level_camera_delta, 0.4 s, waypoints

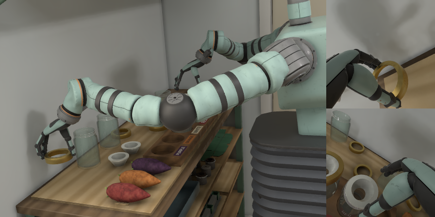R 64 376 1439, -10 97 -23, -90 1 44, 81, tips 13 -10 103, 18 89 104, 4 90 105. L -339 426 1023, 0 100 0, 100 0 -4, 72, tips 12 2 105, 18 -81 106, 4 -82 106. Base. Camera 539, -3 30 95, 100 9 0

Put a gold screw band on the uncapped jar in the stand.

R504517521469490514500t500499500i500500500m500500500 L550445550500503500485t501483501i499514501m500503500 B500500500
